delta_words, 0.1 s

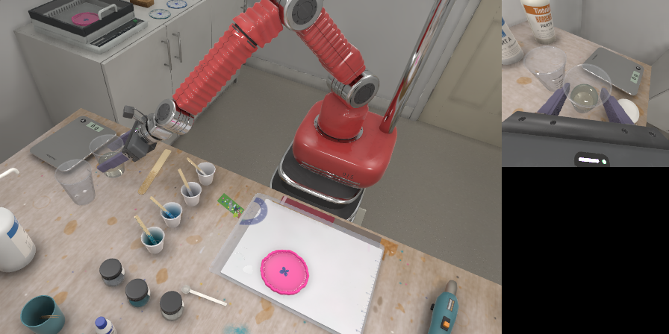R -363 767 734, -77 64 5, 6 0 100, 77. Camera 843, 5 73 68, 100 -7 0

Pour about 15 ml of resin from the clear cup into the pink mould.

R up 34 away 1 tipaway 0 close 4
